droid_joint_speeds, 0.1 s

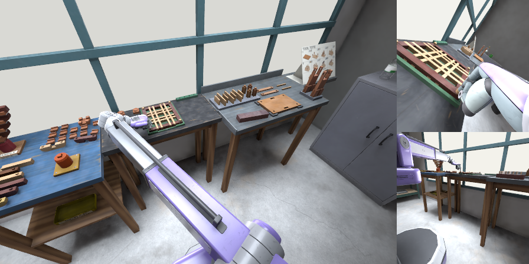R joints -22 91 259 -56 -98 101, 792 116 866, 15 -31 -94, 12 -94 33, 0, tips 22 45 80, 17 53 120, 6 36 87, -8 31 78, -19 32 71. Torso joints 502. Base. Camera 30 137 1487, 67 -30 -68, -41 -91 0

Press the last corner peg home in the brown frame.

[-0.01, 0.00, 0.003, 0.00, 0.00, 0.01, 1.00, 0.000, 0.000, 0.000, 0.000, 0.000, 0.000, 0.000, 0.000, 0.000, 0.000, 0.000, 0.000, 0.000, 0.000, 0.000, 0.001, 0.000, 0.000, 0.00]
